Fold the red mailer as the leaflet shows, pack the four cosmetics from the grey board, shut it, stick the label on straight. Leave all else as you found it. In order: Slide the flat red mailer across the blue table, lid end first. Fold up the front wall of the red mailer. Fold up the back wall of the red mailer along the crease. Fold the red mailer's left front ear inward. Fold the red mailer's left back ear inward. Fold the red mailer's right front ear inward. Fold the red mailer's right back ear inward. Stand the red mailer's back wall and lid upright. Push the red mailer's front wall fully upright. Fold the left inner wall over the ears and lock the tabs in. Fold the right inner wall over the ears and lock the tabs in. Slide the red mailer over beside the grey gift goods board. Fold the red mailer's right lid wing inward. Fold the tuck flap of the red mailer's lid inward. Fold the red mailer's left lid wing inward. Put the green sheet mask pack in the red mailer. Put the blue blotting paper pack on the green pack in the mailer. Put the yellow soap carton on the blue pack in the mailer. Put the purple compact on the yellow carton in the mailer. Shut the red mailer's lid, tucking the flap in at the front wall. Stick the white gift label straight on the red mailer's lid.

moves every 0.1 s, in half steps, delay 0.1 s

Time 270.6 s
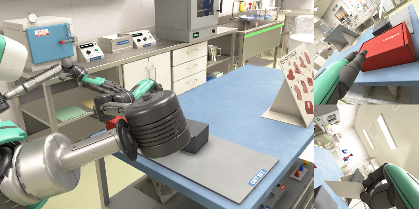C523 R499588471570558541518430569000t515540623i523552625m506552623r490543555l478541551e499554362 L439618544527596494406527519030t556396575i527357597m504347602r482355598l460378585e340601505

R423502552502418501500t500508497i499496498m500496498e507524461
R424506555501418503500t500509497e508528477 L503506499
R432504557500420500500 L512514492500502500500
R441508556500424500500 L522526486500504500500
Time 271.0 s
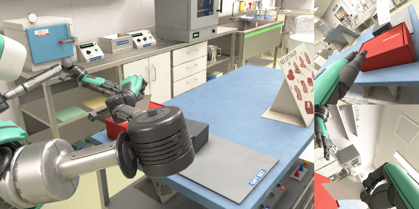C523 R481588484535558574477429567000t516540623i523552625m506551623r490543555l478541551e501558355 L439618543527596494406527520030t556396575i527357597m504347602r482355598l460378585e340600505

R458510558500436500500m499496498 L528530482500504500500
R480512561500450500500t499508498 L527530484
R506512564499464502500 L516518490500502500500
R525514565501476503500
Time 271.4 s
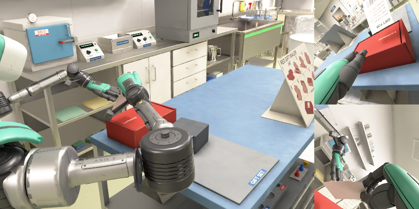C523 R473590497502558581450430551000t515540624i523552625m505551623r490543555l478541551e503573363 L445624540526596494406527522030t556396575i527357597m504347602r482355598l460378585e343603505

R542512566501488503500
R555514567
R559512567
R555512563t499508497m500495498
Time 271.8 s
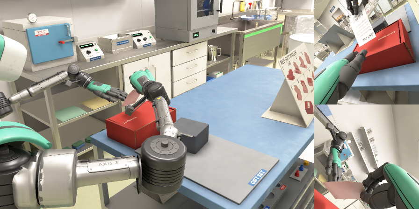C523 R482593512494558581447430547000t515541624i523553625m505551623r490543555l478541551e501586377 L445624540526596494406527522030t556396575i527357597m504347602r482355598l460378585e343604505

R535508538
hold
R503498499t499506497i500496499
Rt499505499i500497500m500496498
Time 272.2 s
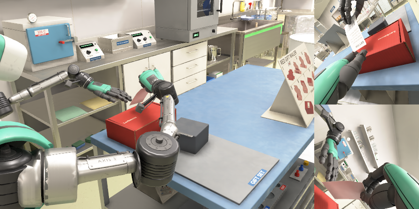C523 R488594519494558581447429547000t515540624i523553625m506551624r490543555l478541551e497589387 L445625540526596494406527522030t556396575i527357597m504347602r482355598l460378585e343604505

hold
Ri500498499m500497498
R500498500t499506498
R498496499 L501498498
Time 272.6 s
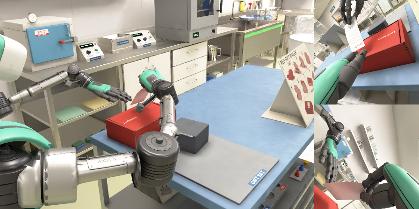C523 R488594519495558581447429547000t515540624i524552625m506551624r490543555l478541551e497588387 L445624540526596494406527522030t556396575i527357597m504347602r482355598l460378585e343604505

hold
hold
R500500500
hold
R498508504503496499500
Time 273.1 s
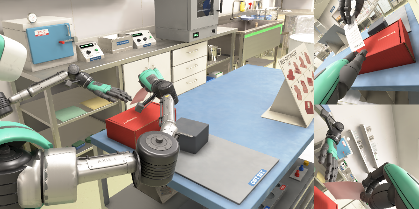C523 R488594519495558581447429547000t515540624i524553625m506551623r490543555l478541551e497588387 L445624540526596494406527522030t556396575i527357597m504347602r482355598l460378585e343604505

R497524507504492495500
R497528507504492495500
R500514504503496497500
R499502502
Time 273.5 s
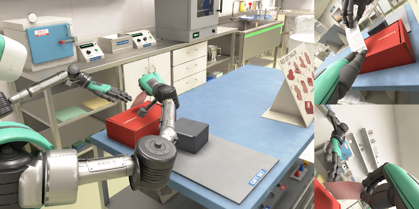C523 R487598520493556582443430543000t515540624i524553625m506551623r490543555l478541551e495592389 L445624540526596494406527522030t556396575i527357597m504347602r482355598l460378585e343604505

R498498499
hold
hold
R498510499500502500500 L514504489
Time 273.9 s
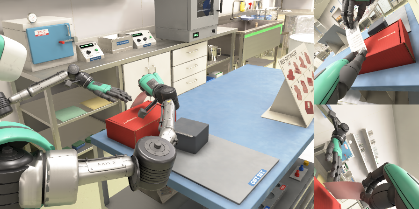C523 R487598520493556583443430542000t515540624i524553625m506551623r490543555l478541551e495593389 L445624540526596494406527522030t556396575i527357597m504347602r482355598l460378585e343604505

R499520497 L527506475
R504526491500502500500 L534508469
R510524487 L531508470
R513524486 L526510477501500498500
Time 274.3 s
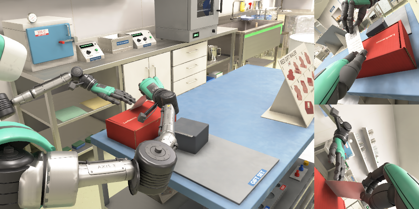C523 R488602519494556583444430543000t515540624i524553625m506551623r490543555l478541551e495595388 L450626535526596494406527522030t556396575i527357597m504347602r482355598l460378585e346605504

R516526485 L519510482
R516526485 L510510489
R516526485 L504510495
R513528486 L501510498
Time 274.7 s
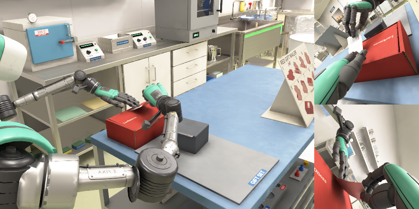C523 R491608516494556583444429543000t515540624i524553625m506551623r490543555l478541551e495598385 L454628532527596494406528522030t556396575i527357597m504347602r482355598l460378585e347606504

R511530490 L501510498
R507518494
hold
hold
